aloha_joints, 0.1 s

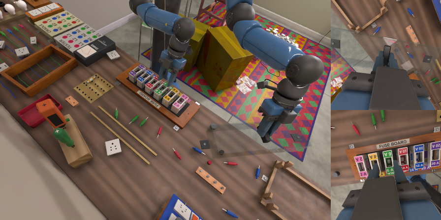R joints -43 25 83 -17 -102 68, 504 89 980, 26 -15 -95, -49 -87 1, 42. L joints 22 45 60 2 -86 -5, 709 457 1054, 32 10 -94, 27 -96 0, 18. Torso joints 782. Base. Camera 1002 107 1529, -53 1 -85, -16 98 11
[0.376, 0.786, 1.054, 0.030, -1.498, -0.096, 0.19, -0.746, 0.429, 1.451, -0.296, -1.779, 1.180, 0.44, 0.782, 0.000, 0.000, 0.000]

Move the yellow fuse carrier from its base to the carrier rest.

[0.375, 0.781, 1.070, 0.029, -1.506, -0.095, 0.00, -0.754, 0.527, 1.263, -0.261, -1.701, 1.220, 0.47, 0.782, 0.000, 0.000, 0.000]
